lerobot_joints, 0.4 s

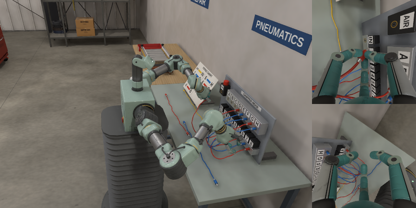R joints 144 85 -117 123 -124 95 10, 451 -432 327, 61 0 -79, -79 0 -61, 32, tips 0 -24 146, 21 12 147, -20 12 147. L joints 107 29 -103 115 100 -120 -21, 572 172 248, 62 33 -71, 59 40 70, 9, tips 0 10 142, 12 -5 144, -14 -6 144. Torso joints 402. Base. Camera -137 -1227 1112, 19 83 -52, 98 -20 4
{"right_j1.pos": 143.9, "right_j2.pos": 85.0, "right_j3.pos": -117.4, "right_j4.pos": 123.5, "right_j5.pos": -123.9, "right_j6.pos": 95.2, "right_j7.pos": 9.9, "right_grip.pos": 22, "right_thumb_x.pos": 0.0, "right_thumb_y.pos": -23.9, "right_thumb_z.pos": 146.4, "right_index_x.pos": 20.8, "right_index_y.pos": 12.2, "right_index_z.pos": 146.8, "right_middle_x.pos": -20.5, "right_middle_y.pos": 11.7, "right_middle_z.pos": 146.6, "left_j1.pos": 106.6, "left_j2.pos": 28.6, "left_j3.pos": -103.4, "left_j4.pos": 115.4, "left_j5.pos": 100.4, "left_j6.pos": -119.6, "left_j7.pos": -21.5, "left_grip.pos": 7, "left_thumb_x.pos": 0.0, "left_thumb_y.pos": 9.7, "left_thumb_z.pos": 142.0, "left_index_x.pos": 12.5, "left_index_y.pos": -5.2, "left_index_z.pos": 143.6, "left_middle_x.pos": -13.6, "left_middle_y.pos": -5.6, "left_middle_z.pos": 144.0, "t1.pos": 401.5, "forward.pos": 0.0, "left.pos": 0.0, "turn_left.pos": 0.0}

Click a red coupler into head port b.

{"right_j1.pos": 143.9, "right_j2.pos": 84.8, "right_j3.pos": -117.4, "right_j4.pos": 123.4, "right_j5.pos": -123.9, "right_j6.pos": 95.2, "right_j7.pos": 10.0, "right_grip.pos": 22, "right_thumb_x.pos": 0.0, "right_thumb_y.pos": -24.3, "right_thumb_z.pos": 147.1, "right_index_x.pos": 20.6, "right_index_y.pos": 12.0, "right_index_z.pos": 146.7, "right_middle_x.pos": -20.3, "right_middle_y.pos": 11.6, "right_middle_z.pos": 146.6, "left_j1.pos": 101.6, "left_j2.pos": 25.1, "left_j3.pos": -93.5, "left_j4.pos": 112.8, "left_j5.pos": 87.9, "left_j6.pos": -114.1, "left_j7.pos": -43.4, "left_grip.pos": 0, "left_thumb_x.pos": 0.0, "left_thumb_y.pos": 8.3, "left_thumb_z.pos": 141.1, "left_index_x.pos": -3.6, "left_index_y.pos": -3.0, "left_index_z.pos": 134.8, "left_middle_x.pos": 2.1, "left_middle_y.pos": -1.9, "left_middle_z.pos": 135.9, "t1.pos": 401.0, "forward.pos": 0.2, "left.pos": 0.0, "turn_left.pos": 0.0}
